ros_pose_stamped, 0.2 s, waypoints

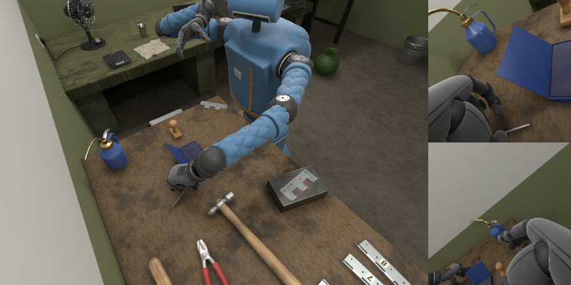R 434 -12 263, 31 91 -27, 92 -36 -18, 96, tips 17 -13 122, 29 106 123, 6 107 125, -18 107 121. L 728 374 19, 0 0 -100, -66 75 0, 8, tips 18 -29 108, 25 -63 109, 6 -44 75, -13 -40 67. Camera 842 752 675, -34 -55 -76, -82 57 -4
right_pose: {position: {x: 0.4336, y: -0.0122, z: 0.2628}, orientation: {x: -0.687, y: -0.404, z: -0.456, w: 0.396}}
right_gripper: {position: 0.0960}
right_thumb: {thumb_x: 0.0169, thumb_y: -0.0127, thumb_z: 0.1219}
right_index: {index_x: 0.0291, index_y: 0.1060, index_z: 0.1235}
right_middle: {middle_x: 0.0056, middle_y: 0.1070, middle_z: 0.1246}
right_ring: {ring_x: -0.0180, ring_y: 0.1068, ring_z: 0.1211}
left_pose: {position: {x: 0.7279, y: 0.3736, z: 0.0192}, orientation: {x: 0.352, y: -0.936, z: 0.000, w: 0.000}}
left_gripper: {position: 0.0078}
left_thumb: {thumb_x: 0.0176, thumb_y: -0.0293, thumb_z: 0.1079}
left_index: {index_x: 0.0255, index_y: -0.0635, index_z: 0.1089}
left_middle: {middle_x: 0.0056, middle_y: -0.0438, middle_z: 0.0747}
left_ring: {ring_x: -0.0131, ring_y: -0.0402, ring_z: 0.0666}

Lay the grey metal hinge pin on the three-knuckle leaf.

right_pose: {position: {x: 0.4337, y: -0.0122, z: 0.2628}, orientation: {x: -0.687, y: -0.404, z: -0.456, w: 0.396}}
left_pose: {position: {x: 0.7290, y: 0.3751, z: 0.0054}, orientation: {x: 0.354, y: -0.935, z: 0.004, w: 0.001}}
left_gripper: {position: 0.0055}
left_thumb: {thumb_x: 0.0176, thumb_y: -0.0306, thumb_z: 0.1079}
left_index: {index_x: 0.0256, index_y: -0.0614, index_z: 0.1089}
left_middle: {middle_x: 0.0056, middle_y: -0.0437, middle_z: 0.0740}
left_ring: {ring_x: -0.0131, ring_y: -0.0402, ring_z: 0.0667}
